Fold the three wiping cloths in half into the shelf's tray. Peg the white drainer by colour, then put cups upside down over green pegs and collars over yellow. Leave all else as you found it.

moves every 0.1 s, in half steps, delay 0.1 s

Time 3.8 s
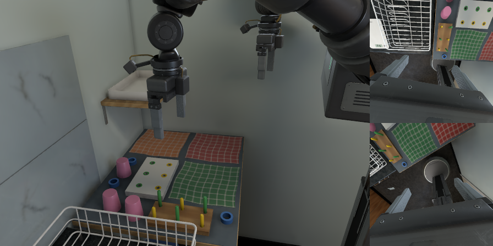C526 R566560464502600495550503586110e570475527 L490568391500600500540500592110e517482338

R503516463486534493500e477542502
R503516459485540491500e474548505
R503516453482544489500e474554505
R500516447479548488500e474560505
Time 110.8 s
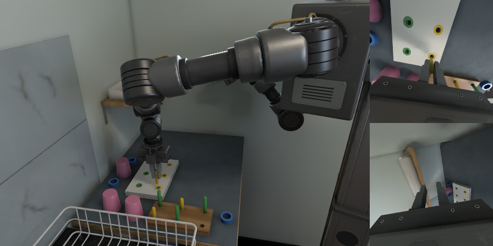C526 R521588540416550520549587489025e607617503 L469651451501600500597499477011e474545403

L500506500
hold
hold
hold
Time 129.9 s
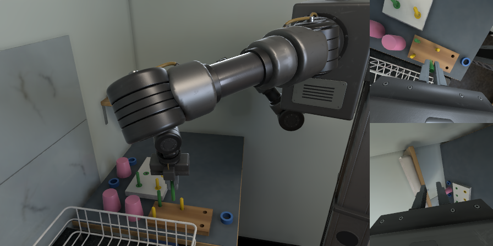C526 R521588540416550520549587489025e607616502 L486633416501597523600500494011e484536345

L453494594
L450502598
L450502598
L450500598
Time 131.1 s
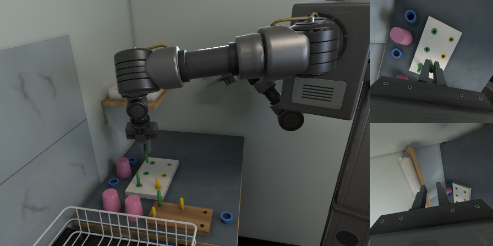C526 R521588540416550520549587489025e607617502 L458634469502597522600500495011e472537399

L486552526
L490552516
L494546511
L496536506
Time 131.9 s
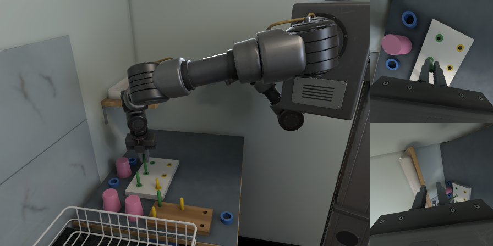C526 R521588540416550520549587489025e607616502 L455649475501597523600500495011e476548412

hold
L500500500
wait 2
L500500500
L499502498
L501506497
L501508497
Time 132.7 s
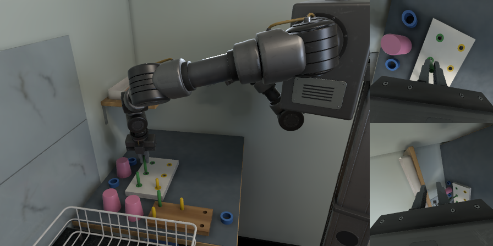C526 R521588540416550520549587489025e607616502 L455650475501597523600500495011e476549412

L500510500
L500510500
L500510500
L500508500
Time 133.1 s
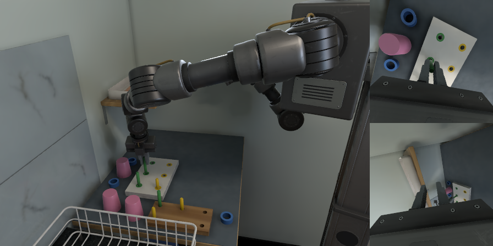C526 R521588540416550520549587489025e607616502 L455651475501597523600500495011e477550412

L500510500
L502510499
L502510499
L500510500
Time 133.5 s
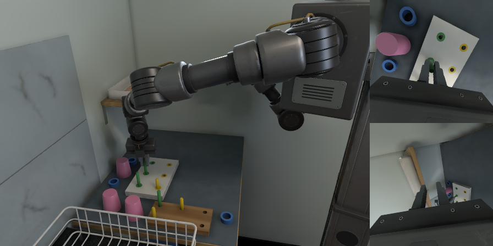C526 R521588540416550520549587489025e607616502 L455653475501597523600500495011e477551413

L500510500
hold
L500504500
L499504498
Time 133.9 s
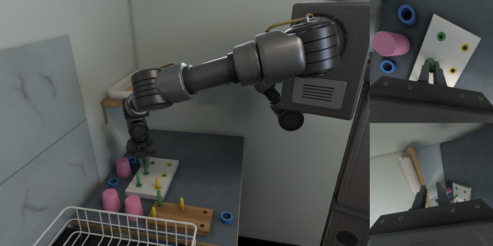C526 R521588540416550520549587489025e607616502 L455655475501597523600500495011e478553413

hold
L500504500
L500504500
L502504499
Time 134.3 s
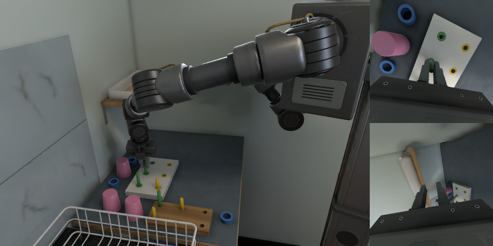C526 R521588540416550520549587489025e607616502 L455656475501597523600500495011e478553414

L500500500
hold
hold
hold
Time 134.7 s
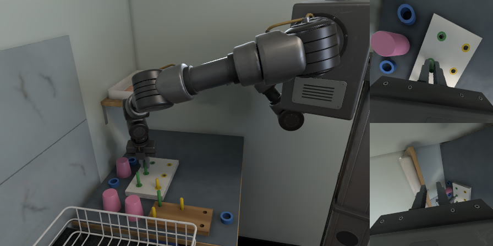C526 R521588540416550520549587489025e607616502 L455656475501597523600500495011e478553414

hold
hold
L500500500500500500517
hold
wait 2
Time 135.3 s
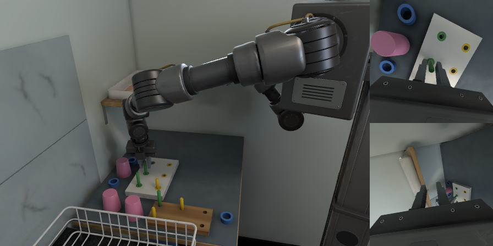C526 R521588540416550520549587489025e607616502 L455656475501597523600500495028e478553414

hold
hold
L502494499
L502486499
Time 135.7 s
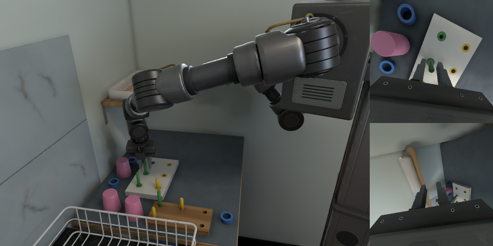C526 R521588540416550520549587489025e607616502 L455656475501597523600500495028e478553414

L499474498
L499464498
L501450493
L505442482500500500503
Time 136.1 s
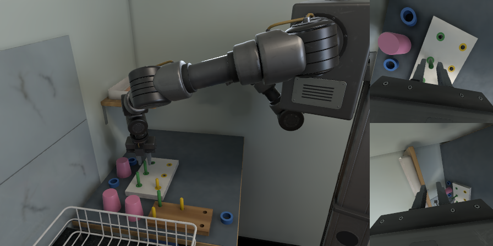C526 R521588540416550520549587489025e607616502 L455650475501597523600500495028e477550412

L511448457
L517460431
L523480406497500499500
L525492396496502500500e494480408
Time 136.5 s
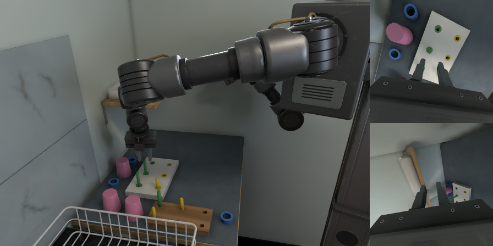C526 R521588540416550520549587489025e607616502 L457642467501597522600501495031e473544400

L527502391495502498500
L528502393495500498500
L527504391495500498500
L527502391496500500500
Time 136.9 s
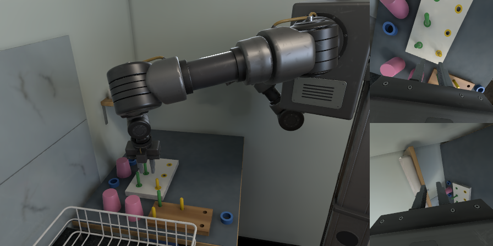C526 R521588540416550520549587489025e607616502 L463641444501598519600500494031e473541381

L525504392496500500500
L525506401496500500500
L521518416496500500500
L518532433e517506455
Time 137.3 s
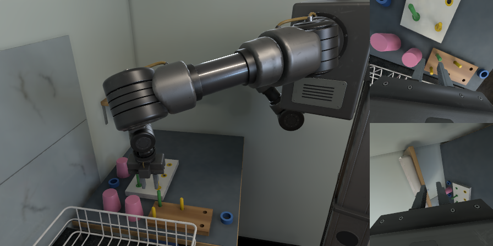C526 R521588540416550520549587489025e607616502 L467642423501599516600500494031e477540363

L512546453e512516477
L507552468e508522490
L504550485
L501546493
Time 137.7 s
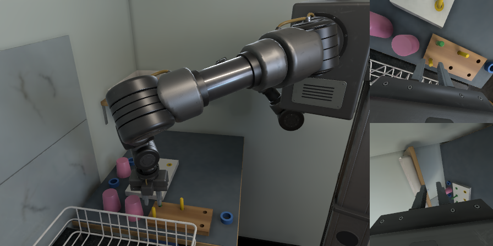C526 R521588540416550520549587489025e607616502 L470651414501599516600500494031e479542357

L501542497
L502538499
L500528500
L500518500
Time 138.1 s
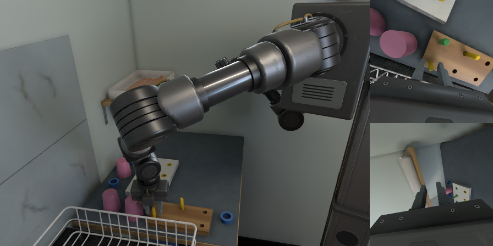C526 R521588540416550520549587489025e607616502 L470659414501599516600500494031e480547359

L500508500
hold
hold
L501500502500500500469
hold
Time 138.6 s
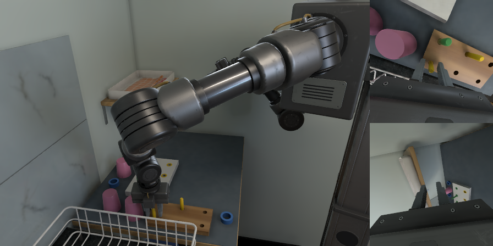C526 R521588540416550520549587489025e607616502 L470661414501599516600500494031e480549359

hold
hold
hold
hold
L500496500
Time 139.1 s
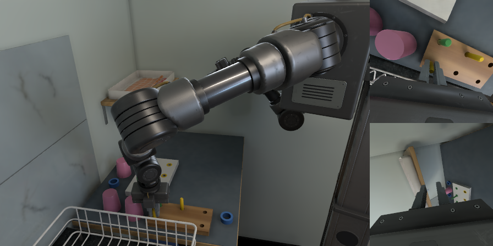C526 R521588540416550520549587489025e607616502 L470661414501599516600500494011e480549360

L500490500
L500480500
L500472500
L500466500
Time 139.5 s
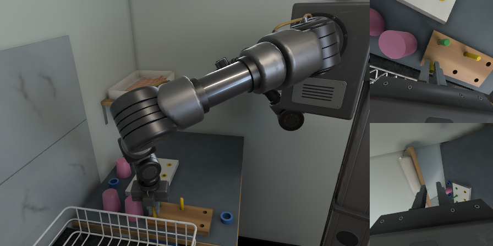C526 R521588540416550520549587489025e607616502 L470659414501599516600500494011e480548359

L501462502
L501456506
L501448508
L501438513e494462496
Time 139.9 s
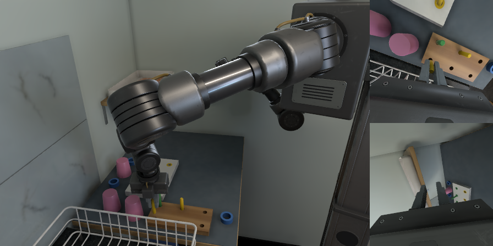C526 R521588540416550520549587489025e607616502 L470650415501599516600500494011e480544356

L502432519
L502438539
L504450557
L506472581
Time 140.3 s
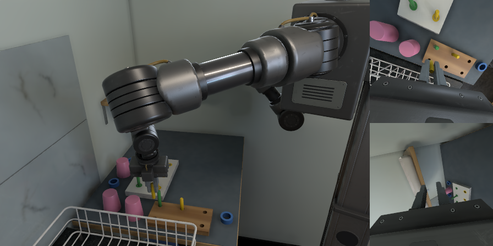C526 R521588540416550520549587489025e607617502 L470638420501599516600500494011e479537356

L506488596
L508500604
L509502606e480506601
L509502606e484502606
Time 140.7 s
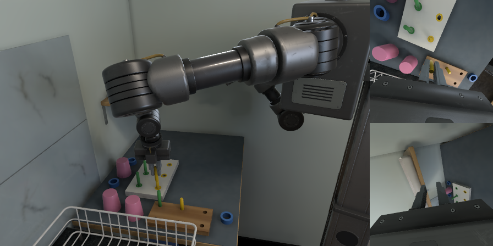C526 R520588540416550520549587489025e607617502 L472636438501599515600500494011e474537371

L507502602e491504601
L508504595
L507508587
L505520570
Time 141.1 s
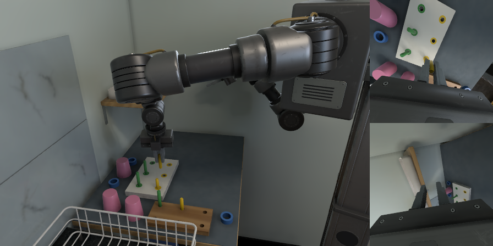C526 R521588540416550520549587489025e607616502 L473636456501599515600500494011e472539391

L503534556
L503546536
L503552525
L502550514
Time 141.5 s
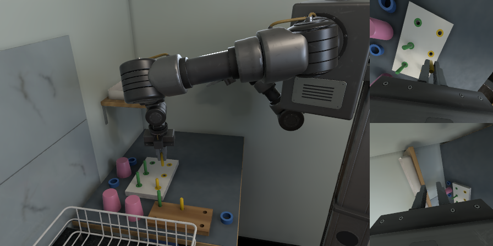C526 R521588540416550520549587489025e607616502 L474644468501599515600500494011e474544404

L501544513
L501534506
L502526504
L500518500
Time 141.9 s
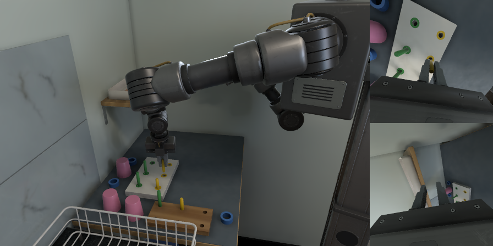C526 R521588540416550520549587489025e607616502 L474652470501599515600500494011e476550408

L500514500
hold
hold
hold
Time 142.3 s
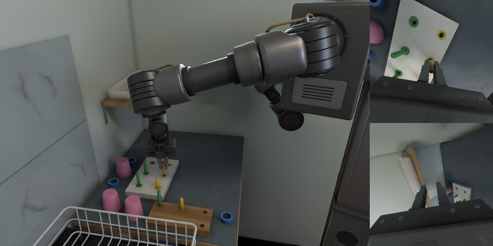C526 R521588540416550520549587489025e607616502 L474654470501599515600500494011e476552408

hold
L499502498
L497504499
L497506499
L500508500
L500510500
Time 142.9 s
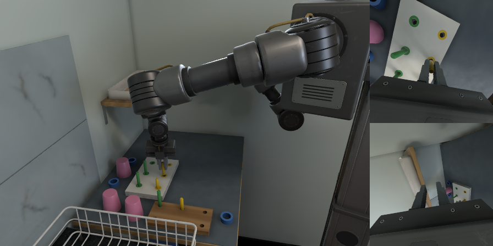C526 R521588540416550520549587489025e607616502 L474655470501599516600500494011e476553408

L500510500
L500510500
L500510500
L499510498
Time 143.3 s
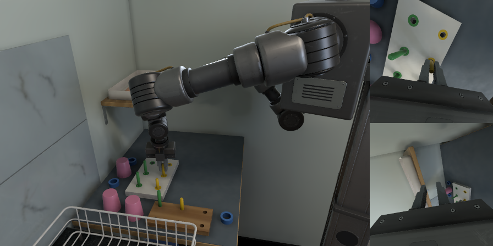C526 R521588540416550520549587489025e607616502 L474657470501599516600500494011e477554409

L501510497
L501510497
L501510497
L499508498e500498511
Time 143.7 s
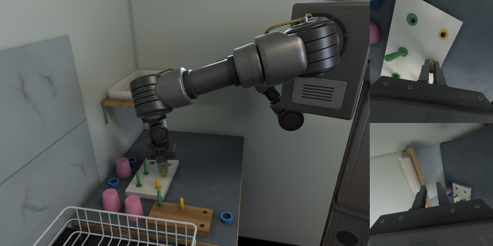C526 R521588540416550520549587489025e607616502 L474659470501599516600500494011e477555409

L499508498e500498511
Le501500506
L499504498
L499504498
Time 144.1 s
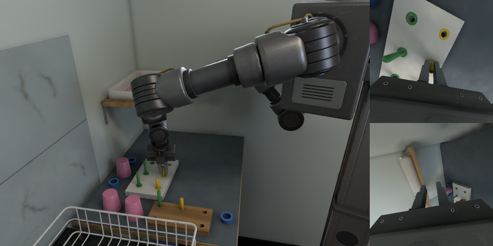C526 R521588540416550520549587489025e607616502 L474660471501599516600500494011e478555410

L501504497
L501504497
L500500500
hold
